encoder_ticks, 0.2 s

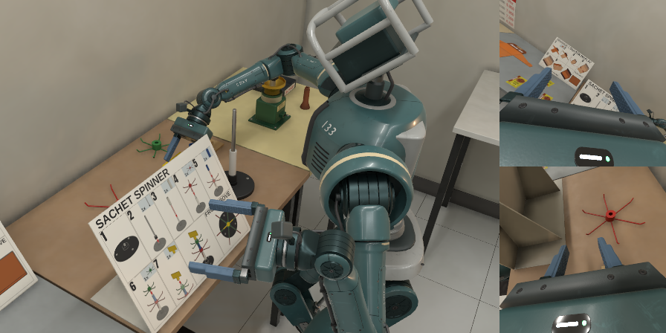R joints 72 63 -88 102 -67 34 -45, 509 -175 123, 35 70 -62, 90 -44 1, 55. L joints -8 39 71 141 -96 74 15, 338 416 404, 98 -16 -7, -13 -95 29, 110. Torso joints 371. Base. Camera 247 1045 1004, 3 -81 -58, -100 -8 5
2869,2763,1047,3211,1285,2434,1538,55,1961,2491,2850,3652,957,2893,2220,110,371,0,0,2048

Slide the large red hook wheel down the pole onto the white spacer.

2868,2764,1047,3211,1285,2433,1537,55,1961,2492,2850,3654,955,2893,2222,110,371,0,3,2099
